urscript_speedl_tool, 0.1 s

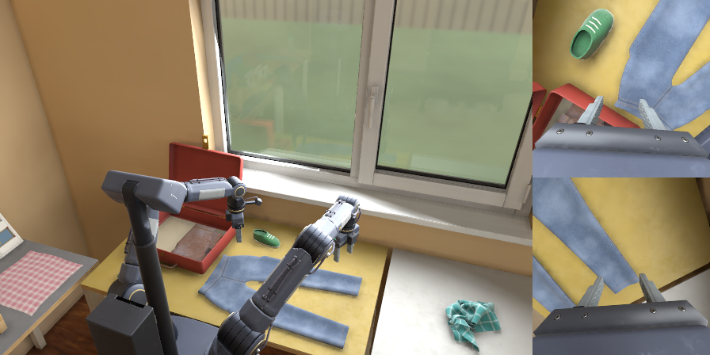R 258 1121 1258, 0 100 -1, 76 0 65, 64. L -144 1119 1391, 0 100 0, 11 0 -99, 64. Base. Camera 1245, -2 52 85, 100 3 0

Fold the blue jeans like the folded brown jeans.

speedl(in_tool([-0.014, 0.025, 0.070, -0.01, -0.01, -0.63]), a=5) # right
rq_move(116) # right
speedl(in_tool([0.013, -0.001, 0.076, -0.02, -0.02, 0.59]), a=5) # left
rq_move(116) # left
set_base([0.000, 0.000, 0.00])
